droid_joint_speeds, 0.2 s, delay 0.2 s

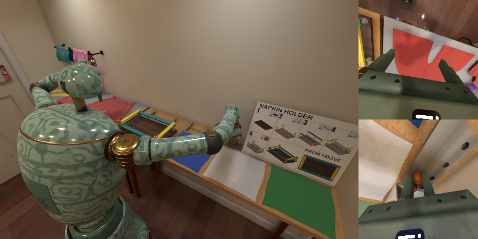R joints 110 61 -98 62 112 -93 79, 622 -553 33, 15 -16 -98, 75 67 1, 21. L joints 125 74 -81 118 164 -143 104, 432 355 190, 0 0 -100, 0 100 0, 110. Torso joints 172. Base. Camera -167 -610 687, 73 39 -57, 47 -88 0

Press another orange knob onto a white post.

[0.31, 0.15, 0.07, 0.58, 0.21, -0.47, 0.30, 1.00, 0.00, 0.00, 0.00, 0.00, 0.00, 0.00, 0.00, 0.00, 0.000, 0.000, 0.000, 0.00]
